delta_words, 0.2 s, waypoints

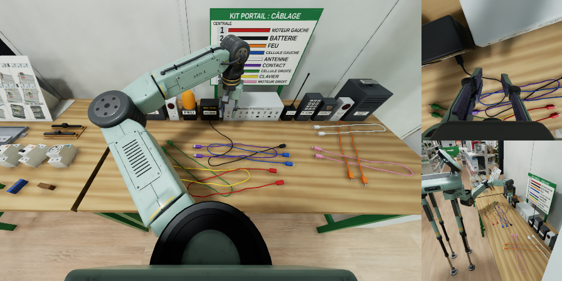R 75 395 486, 2 100 9, 95 0 -31, 38. Base. Head 0 50. Camera 509, 0 77 64, 100 0 0

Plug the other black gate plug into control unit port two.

R right 50 near 20 cw 10 close 1 B500500500 E499499
